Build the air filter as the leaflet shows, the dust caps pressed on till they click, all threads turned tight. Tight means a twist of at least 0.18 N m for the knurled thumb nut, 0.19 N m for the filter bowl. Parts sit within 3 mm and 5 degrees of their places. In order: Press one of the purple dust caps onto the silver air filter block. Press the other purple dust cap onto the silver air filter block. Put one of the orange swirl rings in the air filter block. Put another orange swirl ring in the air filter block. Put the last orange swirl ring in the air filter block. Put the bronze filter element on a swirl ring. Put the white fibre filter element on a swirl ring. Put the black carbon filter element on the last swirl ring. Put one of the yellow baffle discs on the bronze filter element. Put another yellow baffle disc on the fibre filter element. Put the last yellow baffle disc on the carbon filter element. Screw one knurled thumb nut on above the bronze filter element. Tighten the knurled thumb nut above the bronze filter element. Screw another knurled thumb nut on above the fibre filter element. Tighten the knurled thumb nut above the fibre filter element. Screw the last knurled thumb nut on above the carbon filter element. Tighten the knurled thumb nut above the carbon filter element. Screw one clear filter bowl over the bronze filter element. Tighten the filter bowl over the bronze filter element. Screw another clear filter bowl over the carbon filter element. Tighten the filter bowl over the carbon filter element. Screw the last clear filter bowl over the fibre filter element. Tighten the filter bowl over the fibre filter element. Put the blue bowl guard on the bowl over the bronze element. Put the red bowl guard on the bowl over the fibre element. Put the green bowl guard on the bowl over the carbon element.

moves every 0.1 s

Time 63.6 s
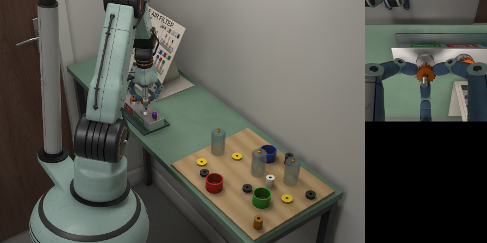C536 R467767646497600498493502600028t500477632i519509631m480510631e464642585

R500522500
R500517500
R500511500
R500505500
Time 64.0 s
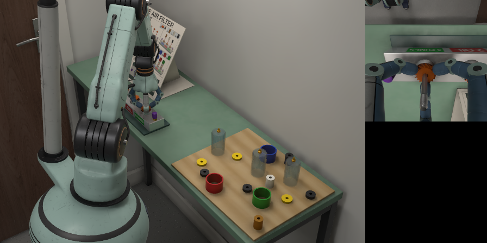C536 R467773646498600498493502600028t500477632i519509631m480510631e464646590

hold
Ri495498498m504497498
hold
Rt500503498i496498498m503497498
Rt500501499i499499499m501499499
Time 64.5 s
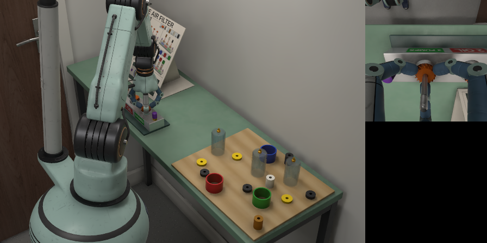C536 R467773646498600498493502600029t500477631i519510631m480510631e465646590

Rt500499500i501500500m499501500
R500500500t500497500i503501500m498502500
R500498500t500495500i504502500m496503500
R500493500m497502500
R500486500i503502500
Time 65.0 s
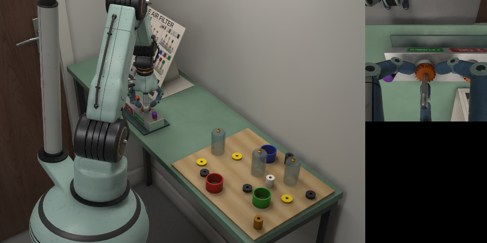C536 R467772646498600498493502600037t500472632i523511631m477512631e464645589

R500473500t500499501i502502501m499502501
R502462498i502502501m499502501
R507460489i501502501
R513464480500500499500
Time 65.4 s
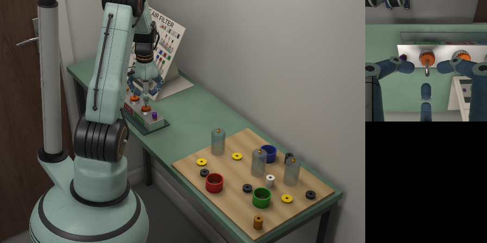C536 R469758644498600498493501600041t500471632i525513632m476514632e463638580

R520472470
R525481462500500500500
R527490458
R528495456
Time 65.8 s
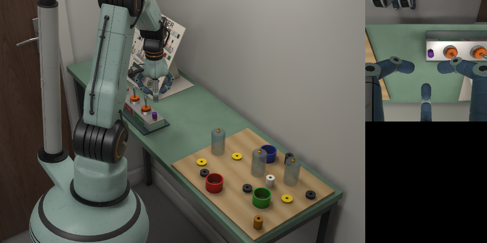C536 R479749629498600499493500600041t500471633i525514633m475514632e464631564

R529498456
R529500455
R529501455
R529500456
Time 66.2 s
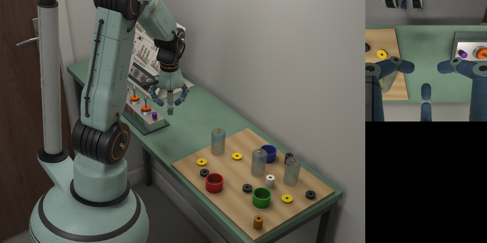C536 R491748609498600500493500600041t500471633i525514633m475514632e464627552

R530500455
R530500455500500499500
R530501455
R529501456
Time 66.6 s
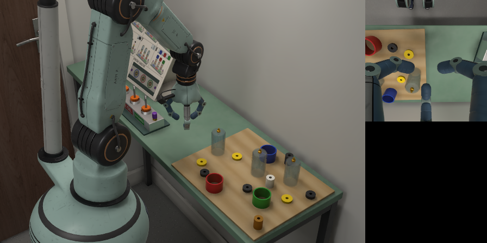C536 R504748590498600500493499600041t500471633i525514633m475514632e463625544

R529500456
R529500456
R530501455
R530501455
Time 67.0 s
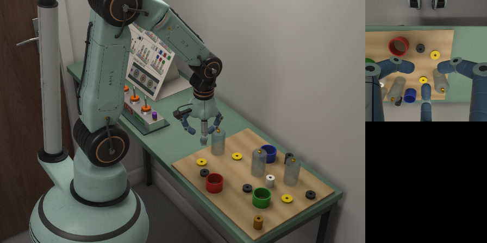C536 R515748573498600500492500600041t500471633i525514633m475514632e463625541

R530501456
R530501456499500499500
R530502456
R530503455
